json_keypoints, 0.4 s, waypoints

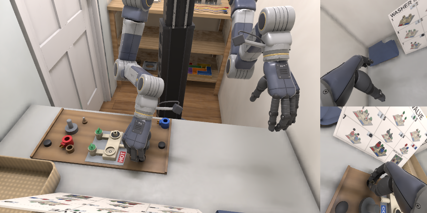R 524 -251 39, 0 0 -100, 87 -50 0, 5, tips 15 36 124, 24 55 126, 6 58 125, -10 40 63, -21 39 57. L 582 81 256, 1 -1 -100, -100 2 -1, 96, tips 15 12 123, 21 -106 124, 4 -106 125, -13 -107 122, -28 -104 102. Base. Camera 965 -286 657, -73 15 -67, 17 99 4
{"right": {"points": [523.7, -251.3, 159.3, 512.9, -244.5, 39.3, 534.8, -257.1, 39.3], "thumb": [15.3, 35.9, 123.6], "index": [24.0, 54.8, 125.5], "middle": [6.4, 57.5, 125.3], "ring": [-9.7, 40.5, 62.9], "little": [-20.9, 39.3, 56.8]}, "left": {"points": [580.4, 82.8, 376.3, 524.2, 82.3, 255.5, 640.2, 79.7, 257.2], "thumb": [15.0, 12.0, 123.1], "index": [21.1, -105.7, 124.2], "middle": [4.0, -106.2, 125.3], "ring": [-12.6, -106.9, 121.5], "little": [-28.2, -104.4, 102.2]}, "base": [0.0, 0.0, 0.000]}

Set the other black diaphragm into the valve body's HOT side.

{"right": {"points": [512.5, -286.6, 221.3, 504.1, -281.2, 101.3, 521.5, -291.1, 101.3], "thumb": [16.1, 42.6, 121.6], "index": [23.0, 50.6, 124.3], "middle": [6.4, 53.0, 123.8], "ring": [-9.7, 40.5, 59.4], "little": [-21.1, 39.9, 53.6]}, "left": {"points": [580.2, 82.9, 376.5, 524.0, 82.4, 255.6, 640.0, 79.8, 257.4]}, "base": [-0.1, -0.1, 0.000]}
